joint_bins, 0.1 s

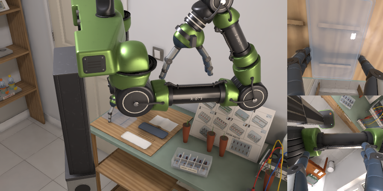R joints 4 80 131 3 109 -2, 244 -235 1645, 0 0 -100, 100 0 0, 126, tips 0 -75 146, 12 74 147, -12 74 147. L joints 79 23 47 -24 -103 -37, 122 652 876, 0 -2 -100, -76 -65 1, 118, tips 0 68 146, 12 -67 147, -12 -67 147. Torso joints 842. Base. Camera -67 -1083 2128, 17 83 -54, 98 -21 0

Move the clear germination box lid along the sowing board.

128 128 128 128 128 128 255 128 128 128 128 128 128 128 128 128 128 128 128 128 128 128 209 128 135 127 128 122 127 128 122 127 128 128 128 128
